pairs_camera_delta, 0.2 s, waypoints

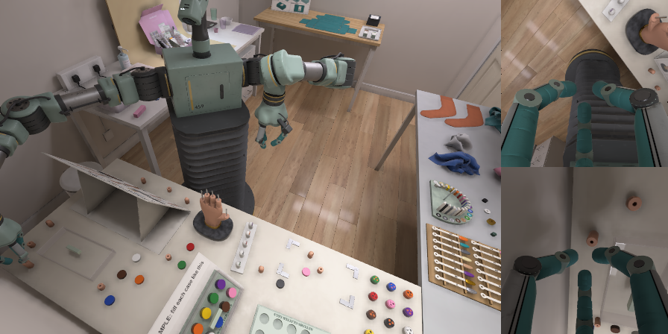R -697 268 738, -11 79 61, 74 -34 58, 22, tips 0 -17 146, 17 9 146, -17 10 146. L 54 -81 791, -6 68 73, -59 57 -57, 23, tips 0 20 146, 17 -10 146, -17 -10 146. Base. Camera 844, 6 -68 -73

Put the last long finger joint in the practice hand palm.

R: position x=-2 y=+11 z=+8 rotation rx=+0.3 ry=+1.0 rz=+1.0 grip=+2 thumb thumb_x=+0 thumb_y=-3 thumb_z=+1 index index_x=-1 index_y=+0 index_z=-1 middle middle_x=+0 middle_y=+0 middle_z=+0 | L: position x=-1 y=+1 z=-1 rotation rx=+0.1 ry=+0.0 rz=+0.0 grip=-1 thumb thumb_x=+0 thumb_y=+0 thumb_z=+0 index index_x=+0 index_y=+1 index_z=+0 middle middle_x=+0 middle_y=+0 middle_z=+0 | base forward=+0 left=+0 turn_left=+0.0
